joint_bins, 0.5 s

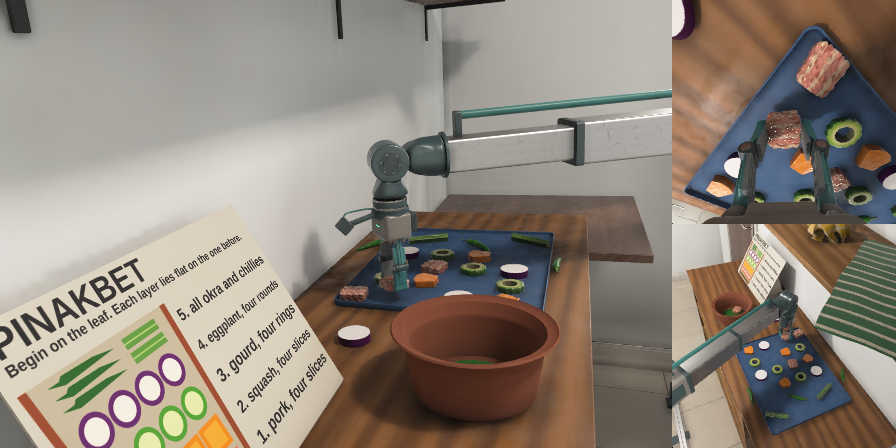R joints 57 89 210 210 0 -89 -17, 528 -740 44, 0 0 -100, -65 -76 0, 40. Torso joints 657. Base. Camera 1489 -303 447, -84 -48 -26, -48 87 -8

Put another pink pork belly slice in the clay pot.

107 140 121 121 128 115 145 102 128 128 128 128
